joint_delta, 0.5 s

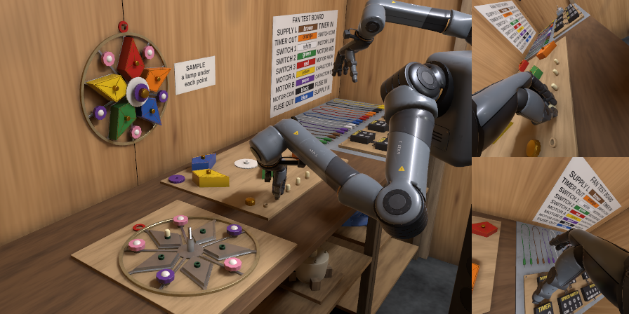R joints 97 38 -68 80 -112 83 -118, 604 53 283, 0 0 -100, 100 0 0, 96, tips 17 -13 122, 29 106 123, 6 107 125, -18 107 121. L joints -43 25 39 136 79 -76 -46, 288 431 34, 10 -5 -99, -85 51 -11, 4, tips 17 -36 124, 24 -56 125, 6 -57 125, -13 -40 62. Torso joints 614. Base. Camera -774 894 586, 89 -28 -36, -30 -95 0

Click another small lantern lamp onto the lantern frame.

L492520608537564455570496t501492498i500504499m500503499r500499496 B500500500
